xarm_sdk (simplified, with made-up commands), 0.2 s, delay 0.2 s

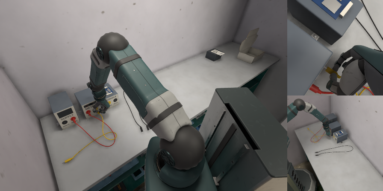R 435 -434 50, 55 24 -80, -70 -39 -60, 0, tips 18 35 106, 21 55 109, 7 46 62. Base. Camera 189 206 758, -4 -75 -66, -100 5 1
arm.set_servo_cartesian([435.0, -434.3, 49.8, -143.2, -2.4, -63.0])
arm.set_gripper_position(4)
arm.move_thumb(18.5, 35.2, 106.0)
arm.move_index(20.5, 55.5, 108.8)
arm.move_middle(6.5, 45.7, 62.4)
base.move(0.0, 0.0, 0.0)

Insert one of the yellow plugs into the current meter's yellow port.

arm.set_servo_cartesian([440.6, -443.1, 48.5, -142.6, -4.8, -64.4])
arm.set_gripper_position(0)
arm.move_thumb(20.3, 45.6, 100.0)
arm.move_index(20.8, 45.3, 102.4)
arm.move_middle(6.5, 45.7, 62.5)
base.move(0.3, 0.0, 0.0)
